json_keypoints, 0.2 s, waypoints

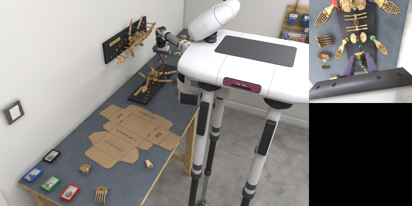R 660 -526 126, 0 -1 -100, 99 12 -1, 30. Base. Camera -120 1069 1062, 37 -71 -60, -89 -46 -1
{"arm": {"points": [660.9, -525.2, 246.3, 635.3, -529.5, 126.4, 685.2, -523.4, 126.1]}, "base": [0.0, 0.0, 0.000]}

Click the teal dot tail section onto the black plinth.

{"arm": {"points": [661.4, -524.6, 244.0, 651.0, -527.2, 124.1, 670.8, -524.8, 124.0]}, "base": [0.4, 0.5, 0.000]}
